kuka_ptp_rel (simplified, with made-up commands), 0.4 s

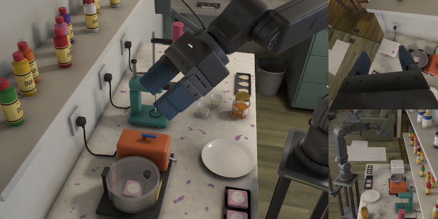R joints -58 -6 105 -15 28 -153, 304 359 498, 53 62 -59, 70 -71 -12, 72. Camera 111 737 805, 34 -70 -62, -90 -44 0

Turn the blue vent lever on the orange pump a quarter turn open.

PTP_REL {A1 5.28, A2 3.95, A3 1.21, A4 1.19, A5 -1.06, A6 21.11}
